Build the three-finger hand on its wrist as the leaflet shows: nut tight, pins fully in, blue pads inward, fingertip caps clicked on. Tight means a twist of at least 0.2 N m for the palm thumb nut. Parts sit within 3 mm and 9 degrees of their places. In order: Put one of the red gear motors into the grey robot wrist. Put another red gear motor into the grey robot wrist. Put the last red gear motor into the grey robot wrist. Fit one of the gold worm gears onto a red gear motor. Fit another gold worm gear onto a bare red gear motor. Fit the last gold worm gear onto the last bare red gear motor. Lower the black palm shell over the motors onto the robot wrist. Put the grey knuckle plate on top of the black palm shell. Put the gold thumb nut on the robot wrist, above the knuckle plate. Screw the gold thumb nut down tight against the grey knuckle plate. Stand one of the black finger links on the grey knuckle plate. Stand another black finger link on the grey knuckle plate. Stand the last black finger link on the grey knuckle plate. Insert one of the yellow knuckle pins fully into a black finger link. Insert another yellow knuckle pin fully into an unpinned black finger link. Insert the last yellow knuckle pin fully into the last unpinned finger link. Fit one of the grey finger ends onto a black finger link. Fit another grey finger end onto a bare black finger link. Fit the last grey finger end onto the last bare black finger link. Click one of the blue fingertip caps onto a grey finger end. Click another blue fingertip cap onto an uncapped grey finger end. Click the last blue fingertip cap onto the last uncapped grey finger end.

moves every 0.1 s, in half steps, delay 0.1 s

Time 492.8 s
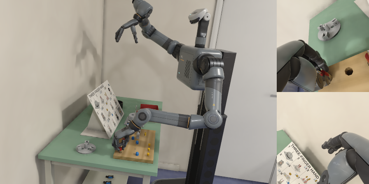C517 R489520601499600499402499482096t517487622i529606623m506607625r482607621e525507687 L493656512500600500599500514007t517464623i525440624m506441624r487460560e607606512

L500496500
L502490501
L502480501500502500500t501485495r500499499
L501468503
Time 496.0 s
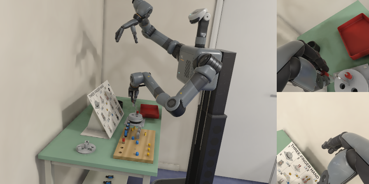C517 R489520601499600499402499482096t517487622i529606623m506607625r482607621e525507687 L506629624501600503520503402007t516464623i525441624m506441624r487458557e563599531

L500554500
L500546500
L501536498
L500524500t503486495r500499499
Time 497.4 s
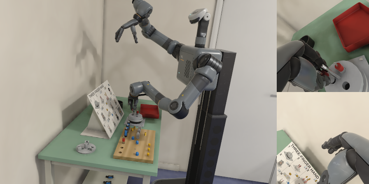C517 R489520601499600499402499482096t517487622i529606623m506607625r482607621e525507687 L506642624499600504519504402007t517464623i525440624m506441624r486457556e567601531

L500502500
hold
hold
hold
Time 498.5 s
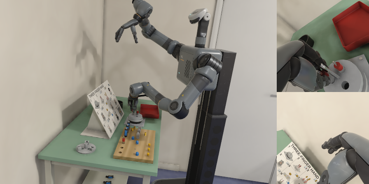C517 R489520601499600499402499482096t517487622i529606623m506607625r482607621e525507687 L506644624499600504519504402007t516464623i525441624m506441624r486457556e567602531

hold
hold
L500506500
L500512500
L500516500
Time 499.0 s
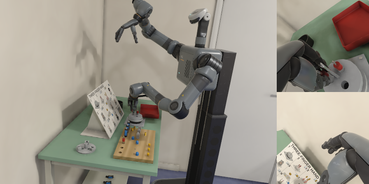C517 R489520601499600499402499482096t517487622i529606623m506607625r482607621e525507687 L506645624499600504519504402007t516464623i525441624m506441624r486457556e568602532

L500514500
hold
L502502501
hold
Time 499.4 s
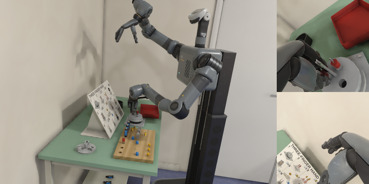C517 R489520601499600499402499482096t517487622i529606623m506607625r482607621e525507687 L506647624499600504519504402007t516464623i525441624m506441624r486457556e568602532

hold
hold
L500500500t501493498i500504499m500504498
Lt501500500i500501500m500501500
Lt500501500i500499500m500499500
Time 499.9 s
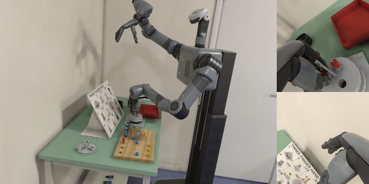C517 R489520601499600499402499482096t517487622i529606623m506607625r482607621e525507687 L506647624499600504519504402008t516465623i525440624m506441624r486457556e568602532

L500498500t500501500i500498500m500498500
L500490500t500501500i500497500m500497500
L500478500t500502500i500497500m500497500
L500462500t500507500i501495500m500495500r500502504
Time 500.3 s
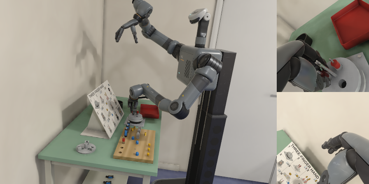C517 R489520601499600499402499482096t517487622i529606623m506607625r482607621e525507687 L506646624499600504519504402012t517467624i525438625m506438625r486457556e568602532

L501454498t500506500i500496500r500503506
L501460498r500502508
L500472500
L498484499r500500504
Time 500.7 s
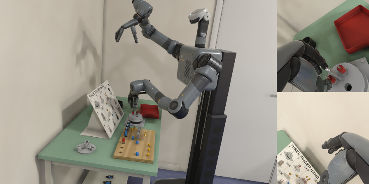C517 R489520601499600499402499482096t517487622i529606623m506607625r482607621e525507687 L507637624499600504519504402023t516473624i525433625m506434625r487460563e566600531

hold
L500500500r500500502
hold
hold
hold
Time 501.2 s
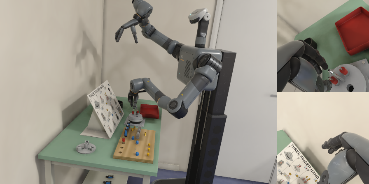C517 R489520601499600499402499482096t517487622i529606623m506607625r482607621e525507687 L506636624499600504519504402023t516473624i525433625m506434625r487460567e566600531

L500494500
L500484500e501502503
L500472500
L502462501
L501450498
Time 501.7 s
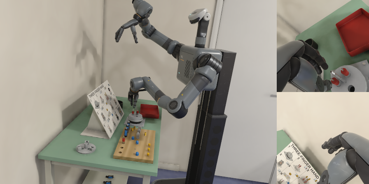C517 R489520601499600499402499482096t517487622i529606623m506607625r482607621e525507687 L506632624499600504519504402023t516473624i525433625m506434625r487460567e565600531

L500448494
L499452480500496500500
L497462460500492500500
L498478435500488500500
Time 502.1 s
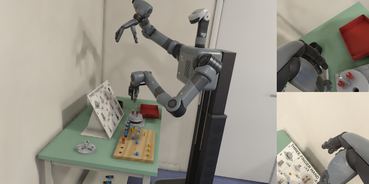C517 R489520601500600499402499482096t517487622i529606623m506607625r482607621e525507687 L506621621499600504521504402023t516473624i525433625m506434625r487460567e564598528

L497490415500484500500
L497498400498480499500
L496504391498478499500
L495506388498478499500e561502445
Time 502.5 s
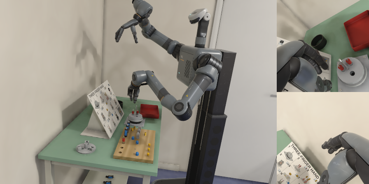C517 R489520601500600499402499482096t517487622i529606623m506607625r482607621e525507687 L506619602498600503534504406023t516473624i525433625m506434625r487460567e574599515

L494506390499478497500
L496506391499478497500
L495506388498478499500
L495506388498478499500
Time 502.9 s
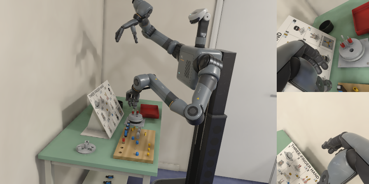C517 R489520601500600499402499482096t517487622i529606623m506607625r482607621e525507687 L505621578498600503549503413023t516473624i525433625m506434625r487460567e587597504

L496504391498478499500
L494506390498478499500
L494506390498478499500e547484474
L495506388499478497500e543486478
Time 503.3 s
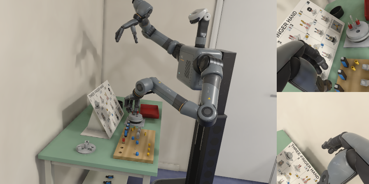C517 R489520601500600499402499482096t517487622i529606623m506607625r482607621e525507687 L504622554498600502563503422023t516473624i525433625m506434625r487460567e599594496

L495506388499478497500
L495504388498478499500
L494504390498478499500
L494506390498478499500
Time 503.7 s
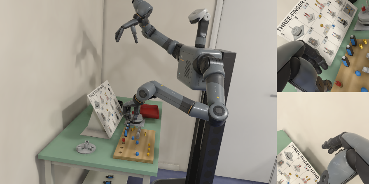C517 R489520601499600499402499482096t517487622i529606623m506607625r482607621e525507687 L503623530499600502575502434023t516473624i525433625m506434625r487460567e607590492

L495506388498478499500
L495506388498478499500
L494504390498478499500
L496504402498480499500
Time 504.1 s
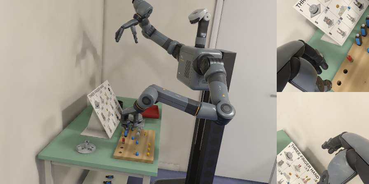C517 R489520601499600499402499482096t517487622i529606623m506607625r482607621e525507687 L502624506499600501585501447023t516473624i525433625m506434625r487460567e611587490

L497504417498484499500
L498502441498488499500
L498500462498492499500
L499502482
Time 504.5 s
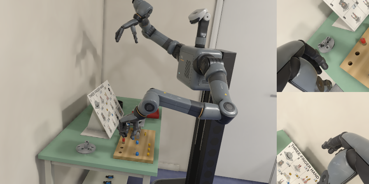C517 R489520601499600499402499482096t517487622i529606623m506607625r482607621e525507687 L502624490500600500590501456023t516473624i525433625m506434625r487460567e611585488

hold
hold
hold
hold
R503506497497500497500
